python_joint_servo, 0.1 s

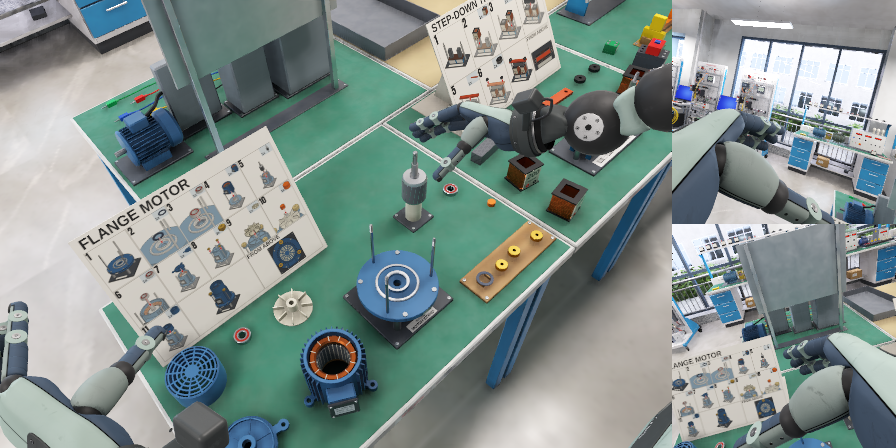R joints 145 47 70 126 52 15 45, 512 -87 439, 41 77 -48, 87 -50 -5, 81, tips 13 -10 103, 18 89 104, 3 90 105, -11 90 102. L joints 145 86 96 122 65 16 4, 461 348 577, 79 -54 -28, -61 -70 -37, 81, tips 13 10 103, 18 -89 104, 3 -89 105, -11 -90 102. Torso joints 745. Base. Camera 179 297 902, 53 -35 -77, -64 -76 -10
right.servo_j([2.524, 0.823, 1.216, 2.190, 0.913, 0.268, 0.791])
right.gripper.move(0.081)
right.move_thumb(0.013, -0.010, 0.103)
right.move_index(0.018, 0.089, 0.104)
right.move_middle(0.003, 0.090, 0.105)
right.move_ring(-0.011, 0.090, 0.102)
left.servo_j([2.529, 1.504, 1.676, 2.130, 1.140, 0.287, 0.074])
left.gripper.move(0.081)
left.move_thumb(0.013, 0.010, 0.103)
left.move_index(0.018, -0.089, 0.104)
left.move_middle(0.003, -0.089, 0.105)
left.move_ring(-0.011, -0.090, 0.102)
torso.move(0.745)
base.move(0.000, 0.000, 0.000)

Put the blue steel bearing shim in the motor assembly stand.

right.gripper.move(0.077)
right.move_index(0.015, 0.089, 0.104)
right.move_middle(0.003, 0.062, 0.100)
right.move_ring(-0.011, 0.073, 0.103)
left.servo_j([2.529, 1.504, 1.676, 2.131, 1.141, 0.287, 0.075])
